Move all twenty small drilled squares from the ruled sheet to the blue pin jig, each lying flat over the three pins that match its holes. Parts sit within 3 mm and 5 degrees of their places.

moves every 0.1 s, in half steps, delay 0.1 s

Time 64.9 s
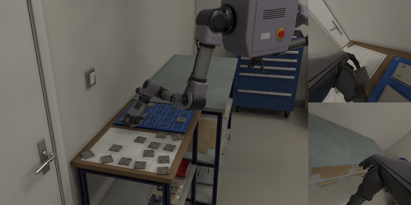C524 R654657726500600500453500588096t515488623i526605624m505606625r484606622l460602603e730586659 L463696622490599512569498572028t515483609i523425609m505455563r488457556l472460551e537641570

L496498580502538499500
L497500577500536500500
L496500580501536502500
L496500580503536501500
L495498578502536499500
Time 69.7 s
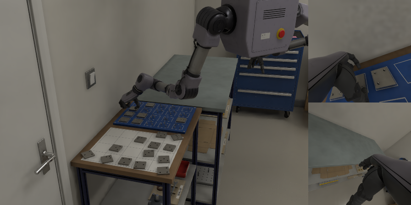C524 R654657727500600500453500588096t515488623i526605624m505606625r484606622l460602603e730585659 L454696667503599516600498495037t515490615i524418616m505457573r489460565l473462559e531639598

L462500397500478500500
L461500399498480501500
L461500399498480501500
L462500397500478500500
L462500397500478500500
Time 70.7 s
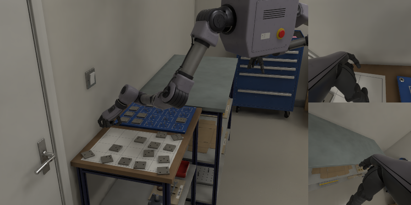C524 R654657726500600500453500588096t515488623i526605624m505606625r484606622l460602603e730585659 L433696611496599516593498535037t515490615i524418616m505456574r489460566l473462559e515630557

L463500398498480501500
L463500398500478500500
L462498401500478500500
L461500397500478500500
L463500398498480501500
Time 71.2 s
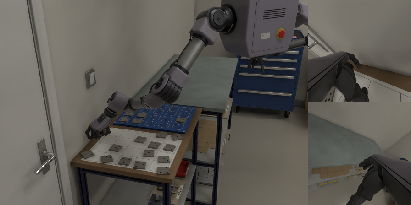C524 R654657726500600500453500588096t515488623i526605624m505606625r484606622l460602603e730585659 L422696584493599515585498553037t515490615i524418616m505456574r489460566l473462559e507618542

L466502408498482501500
L473506427500484500500
L482518449500488500500
L489526468
L495522485500496500500
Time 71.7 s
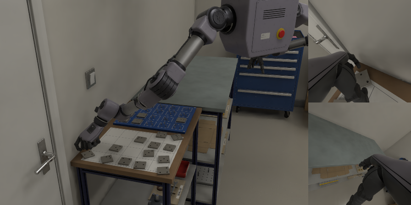C524 R654657726500600500453500588096t515488623i526605624m505606625r484606622l460602603e730585659 L414699563491599514576498565037t515490615i524418616m505456574r489460566l473462559e503612539

L498510494
hold
L500500500498500501500
L500500500
hold
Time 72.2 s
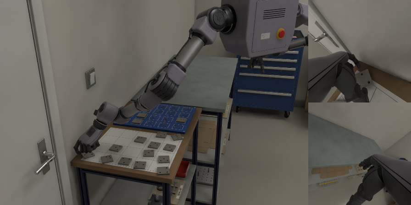C524 R654657726500600500453500588096t515488623i526605624m505606625r484606622l460602603e730585659 L414701562491599513575498566037t515490615i524418616m505456574r489460566l473462559e503614541

L500502500
L500514500
L501524502
L501524504
L501518502t500498498i500501498
L498516501t500495493i500504493
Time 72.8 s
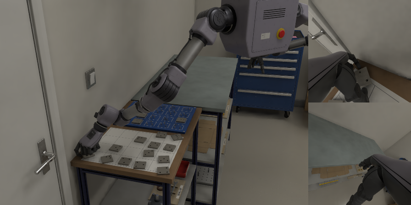C524 R654657726500600500453500588096t515488623i526605624m505606625r484606622l460602603e730585659 L414705562491599513575498566037t515490615i524418616m505456574r489460566l473462559e504618545

L502518499t500495494i500504494
L504520501t500495496i500505496
L504518499t500500501
L504516501t500491500i499509499m500500499r500500499l500500499
L506516500t501482497i499517495m500500497r500500497l500500497
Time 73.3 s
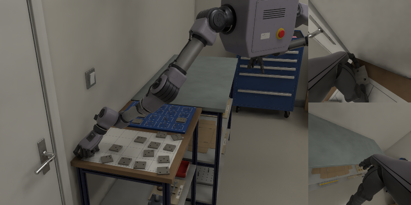C524 R654657726500600500453500588096t515488623i526605624m505606625r484606622l460602603e730585659 L413707562491599513575499566029t516484608i524423609m505456574r489460566l473462559e505620548

Lt502474494i498523491
L508514497m500500497r500500497l500500498
L507504496t503475493i498523491m500500497r500500497l500500498
L508492497t503477495i499521493m500500497l500500498
L506474500500502500500t502479495i498520493m500500497r500500497l500500498
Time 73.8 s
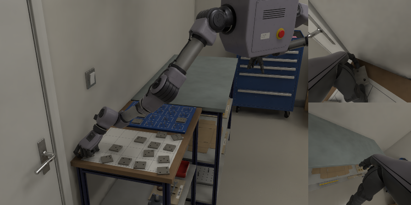C524 R654657726500600500453500588096t515488623i526605624m505606625r484606622l460602603e730586659 L413707563491599513575498566027t514483608i524424609m505456570r489460561l473462556e505620548

L504458507500508500500t503482495i498518493m500500497l500499498
L512456515500516500500t504484496i499515494m500500497r500499497l500499498
L526464525500524500500t504486497i499514495m500500497l500499498
L534474533500532500500t503487497i499513496m500500497r500499498l500499498
L536482536500536500500t503488497i499512496m500499498r500499499
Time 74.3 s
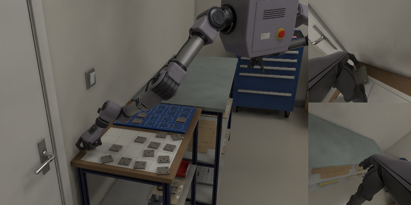C524 R654657726500600500453500588096t515488623i526605624m505606625r484606622l460602603e730585659 L417698565492599514582499557027t514483609i524425610m505456565r488459557l473461553e504611536

L536492538501538497500t502488497r500499499l500499499
L537498540501540497500i499511496r500499499
L539498540500540500500t502489497
L538500538500538500500i499510497
L536500538502538499500
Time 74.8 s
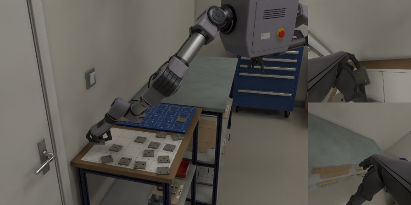C524 R654657726500600500453500588096t515488623i526605624m505606625r484606622l460602603e730585659 L428696576498599515597499525028t514483609i523425609m505455563r488457556l472460551e505605528

L537500540502538499500
L539500540500538500500
L539500540500538500500
L537498540501538497500
L536498538501538497500
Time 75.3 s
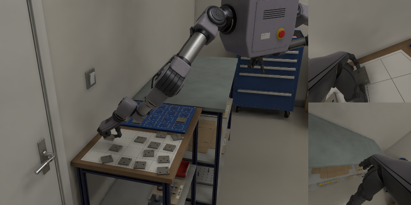C524 R654657726500600500453500588096t515488623i526605624m505606625r484606622l460602603e730585659 L438696587503599515599499489028t514483609i523425610m505455563r488457556l472460551e508604526

L537498540500540500500
L539500540500538500500
L537500540502538499500
L537498540502538499500
L537498540500538500500
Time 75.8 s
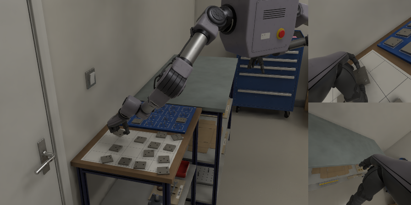C524 R654657726500600500453500588096t515488623i526605624m505606625r484606622l460602603e730585659 L449696597509599513589498454028t514483609i523425610m505455563r488457556l472460551e510605525

L536500538500538500500
L537500540499538498500
L537498540499538498500
L537498540500538500500
L536498538500538500500
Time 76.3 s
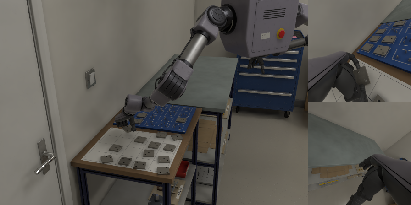C524 R654657726500600500453500588096t515488623i526605624m505606625r484606622l460602603e730585659 L460696608513599509567498426028t515483609i523425610m505455563r488457556l472460551e510608527

L539498540500540500500
L537498540500540500500
L537498540499538498500
L537498540499538498500
L540498541500540500500
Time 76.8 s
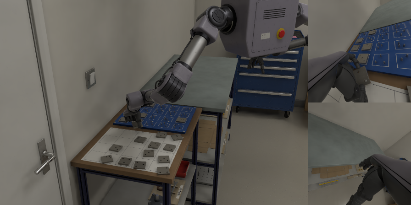C524 R654657726500600500453500588096t515488623i526605624m505606625r484606622l460602603e730586659 L470696619515599504536498407028t515483609i523425610m505455563r488457556l472460551e510612532

L540498541500540500500
L537498540500538500500
L537498540500536500500
L533500535499534498500
L527502531499528498500
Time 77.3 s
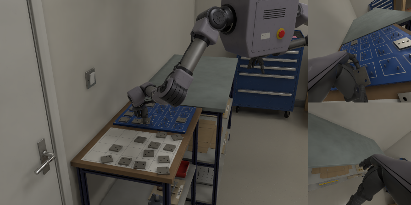C524 R654657726500600500453500588096t515488623i526605624m505606625r484606622l460602603e730586659 L481696629515599498501498400028t515483609i523425610m505455563r488457556l472460551e513621541

L518504521500520500500
L513508513500512500500
L506508504500506500500
L503504503
hold
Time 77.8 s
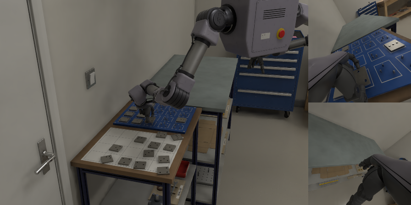C524 R654657726500600500453500588096t515488623i526605624m505606625r484606622l460602603e730586659 L486698634515599496484498401028t515483609i523425610m505455563r488457556l472460551e515627548

hold
hold
L499500503493500504500
L501504504483500512500
L504504505482500515500
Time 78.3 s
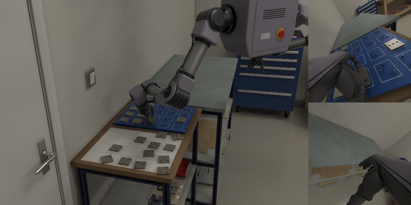C524 R654657726500600500453500588096t515488623i526605624m505606625r484606622l460602603e730585659 L486698634512599492484494401028t515483609i523425610m505455563r488457556l472460551e516628549

L501504504
L498506501
L497508499
L500508500
L500508500
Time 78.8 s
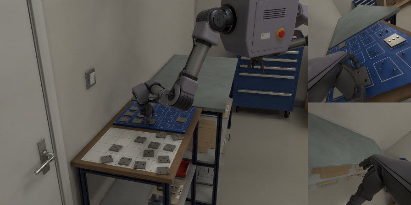C524 R654657726500600500453500588096t515488623i526605624m505606625r484606622l460602603e730585659 L486700635507599486485487402028t515483609i523425610m505455563r488457556l472460551e521632553

L500508500
L500508500
L500508500
L500508500
L500506500
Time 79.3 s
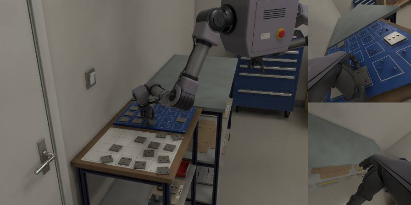C524 R654657726500600500453500588096t515488623i526605624m505606625r484606622l460602603e730585659 L486703635507599486485487402028t515483609i523425610m505455563r488457556l472460551e522633554

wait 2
Lt501494499i500505499
L499496498t500500501i500501500
L499492498503500497500t500501500i500499500
L499488498507500496500
L499482498511500490500t500502500i500499500
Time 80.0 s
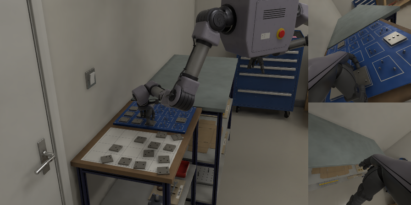C524 R654657727500600500453500588096t515488623i526605624m505606625r484606622l460602603e730585659 L486702635508599487484488402028t515483610i524424610m505455563r488457556l472460551e521632554

L499478498514502487500t500503500i500497501m500501502r500501502l500501502
L495476491512502492500t500506505i500494506m500501506r500501505l500501504
L493478479505500496500t501504505m500502507r500503506l501502505
L490486457i500497504m500501507r500502506l500501505
L480494437500498500500m500500505r500501505l500501504
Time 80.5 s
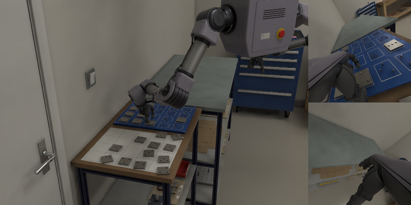C524 R654657726500600500453500588096t515488623i526605624m505606625r484606622l460602603e730585659 L486697633515599495483498401036t515489613i524418615m505457568r488459560l473461555e514625546

L473500414m500499504r500500504
L471500402l500500502
L468500399l500500501
L468500399499498498500
L469500398
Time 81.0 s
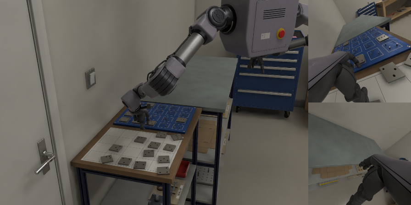C524 R654657726500600500453500588096t515488623i526605624m505606625r484606622l460602603e730585659 L478696610515599496484498401037t515489614i524418616m505456574r489460566l473462559e500602531

L470500394
L469500397500498500500
L470500400
L470498400499498498500
L470498400
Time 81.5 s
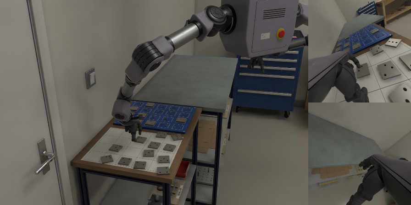C524 R654657726500600500453500588096t515488623i526605624m505606625r484606622l460602603e730585659 L470696582514599496486498401037t515489614i524418616m505456574r489460566l473462559e487580531

L469498398
L470500400
L473504410500498500500
L478508425
L484518446
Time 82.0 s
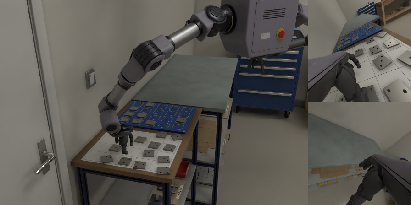C524 R654657726500600500453500588096t515488623i526605624m505606625r484606622l460602603e730585659 L461696555515599496487498401037t515489614i524418616m505456574r489460566l473462559e489580530

L491528467
L497524484
L500510494
hold
hold
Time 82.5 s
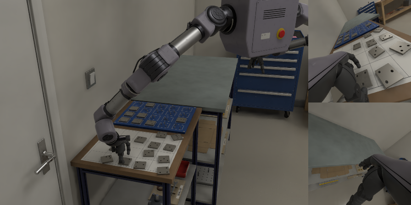C524 R654657726500600500453500588096t515488623i526605624m505606625r484606622l460602603e730585659 L459701547515599496487498401037t515489614i524418616m505456574r489460566l473462559e494590529

L500500500
hold
L498502501
L498514501
L498524501
L499524503
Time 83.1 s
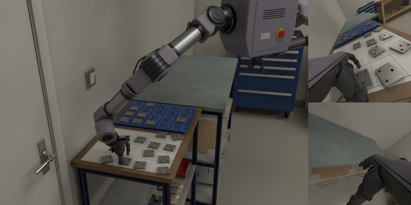C524 R654657726500600500453500588096t515488623i526605624m505606625r484606622l460602603e730585659 L458702546515599496487498401037t515489614i524418616m505456574r489460566l473462559e494592530

L498520501t500498498i500502498
L499516498t500495494i500505494
L500518500i500505495
L502520499t500496497i500505497
L501518497t499500500i500501500
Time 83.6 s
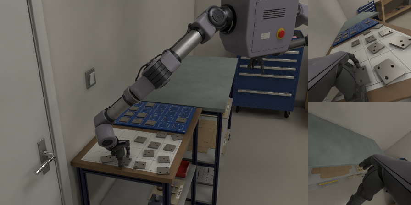C524 R654657726500600500453500588096t515488623i526605624m505606625r484606622l460602603e730585659 L458707547515599496487498401030t516485609i524422610m505456574r489460566l473462559e496599533

L504516499t500492500i499510499m500500499r500500499l500500499
L504516501t500482497i498518495m500500497r500500497l500500497
Lt501476495i498523492
L504512501t500478495i498521493m500500497r500500497l500500498
L504502501t500478495i498522493m500500497r500500497l500500498
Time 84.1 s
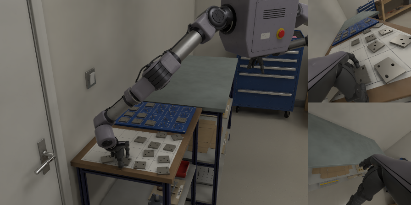C524 R654658726500600500453500588096t515488623i526605624m505606625r484606622l460602603e730586659 L457707546515599496488498401027t517483608i524424608m505456572r489460563l473462557e496600534

L505490502i498521494m500500497l500500498
L505474509t502479495m500500497r500500497l500500498
L505460520t504481495i499518493m500500497r500499497l500499498
L509458539t504483496i499516494m500500497l500499498
L519462561t504485496i499514495m500500497r500499498l500499498
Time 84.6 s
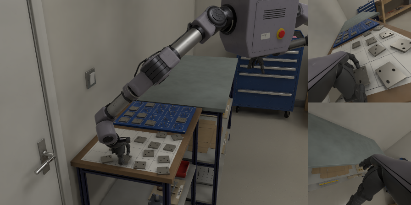C524 R654657726500600500453500588096t515488623i526605624m505606625r484606622l460602603e730585659 L458703548514599496487497401027t514483609i524425610m505456567r489460559l473462554e494592530

L527472579501502497500t503487496i499513495m500500497r500499498l500499498
L529482591i499512496m500499498
L531492597t502488497i499511496r500499499l500499499
L531498595t502489497i499510497m500499499r500498499
L531500595
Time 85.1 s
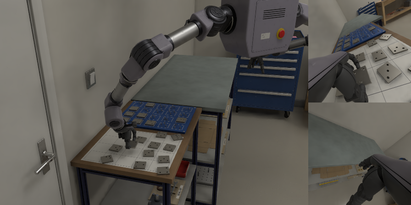C524 R654657726500600500453500588096t515488623i526605624m505606625r484606622l460602603e730585659 L466696570515599495487497401028t515483609i523425609m505455563r488458556l472460551e487579531

L531500595500502500500
L529498598
L529498596
L529500596503500501500
L529500596
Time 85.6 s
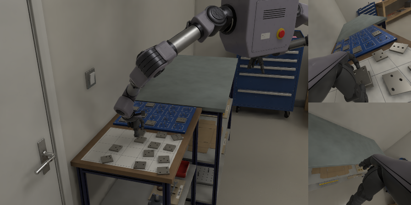C524 R654657726500600500453500588096t515488623i526605624m505606625r484606622l460602603e730586659 L474696596516599495485497401028t515483609i523425609m505455563r488457555l472460551e492589530

L529500598501500502500
L529500596
L529500596
L529500596500502500500
L529500596
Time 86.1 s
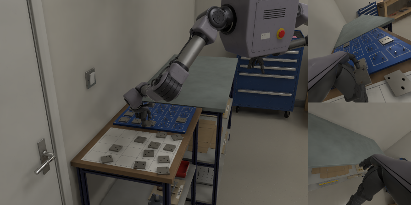C524 R654657726500600500453500588096t515488623i526605624m505606625r484606622l460602603e730586659 L482696622515599496485498401028t515483609i523425609m505455563r488457555l472460551e508615538

L529500598
L529498596t503489497
L529498596
L529498598501502502500
L531500595
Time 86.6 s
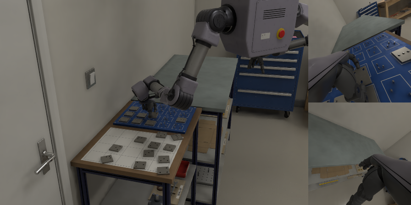C524 R654657726500600500453500588096t515488623i526605624m505606625r484606622l460602603e730586659 L490696648516599495484498401028t516483609i523425609m505455563r488457555l472460551e522635561

L527500584
L522500571
L515504550
L508510531
L505508513
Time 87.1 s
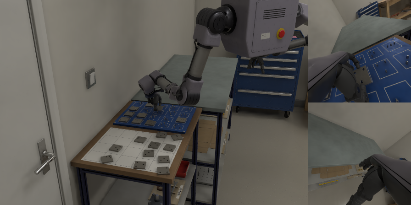C524 R654657727500600500453500588096t515488623i526605624m505606625r484606622l460602603e730586659 L497697669515599495484498401028t517483609i523425609m505455563r488457555l472460551e532641584

L502504506
hold
hold
hold
L498500501494502502500
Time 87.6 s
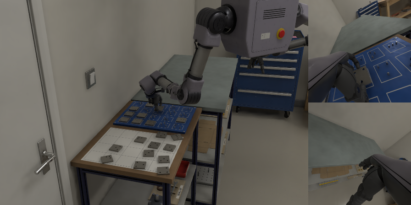C524 R654657726500600500453500588096t515488623i526605624m505606625r484606622l460602603e730585659 L498698671515599496484498401028t517483609i523425609m505455563r488457555l472460551e533641587

L496502506484506503500
L494504508482504504500
L496504506
L500506500
L501508497
